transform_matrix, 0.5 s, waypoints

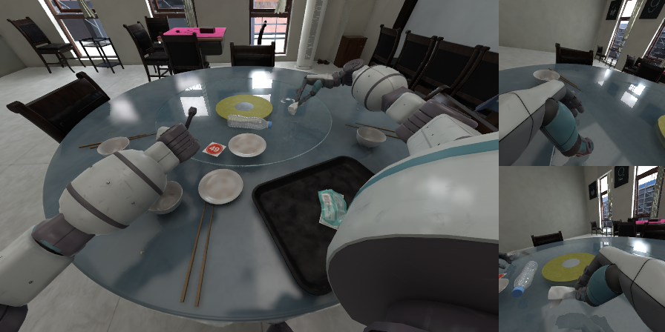R 593 -846 104, 22 65 -73, 97 -8 22, 0, tips 21 49 154, 30 64 155, 6 61 154. L 794 -304 63, 35 -62 -70, -89 -46 -4, 62, tips 21 -17 154, 30 -99 155, 6 -99 155. Camera 230 -60 480, 46 -52 -71, -75 -66 0
right matrix: -0.083 0.971 0.223 0.593 0.759 -0.083 0.646 -0.846 0.646 0.223 -0.730 0.104; gripper: 0.000; thumb: 0.021 0.049 0.154; index: 0.030 0.064 0.155; middle: 0.006 0.061 0.154
left matrix: 0.301 -0.886 0.352 0.794 -0.637 -0.462 -0.617 -0.304 0.710 -0.038 -0.703 0.063; gripper: 0.062; thumb: 0.021 -0.017 0.154; index: 0.030 -0.099 0.155; middle: 0.006 -0.099 0.155

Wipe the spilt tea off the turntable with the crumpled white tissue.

right matrix: -0.084 0.973 0.213 0.564 0.755 -0.077 0.651 -0.775 0.650 0.216 -0.729 0.102; thumb: 0.024 0.077 0.142; index: 0.029 0.044 0.146; middle: 0.006 0.054 0.150
left matrix: 0.315 -0.886 0.341 0.795 -0.633 -0.463 -0.621 -0.304 0.708 -0.020 -0.706 0.056; gripper: 0.063; thumb: 0.021 -0.017 0.153; middle: 0.004 -0.101 0.156
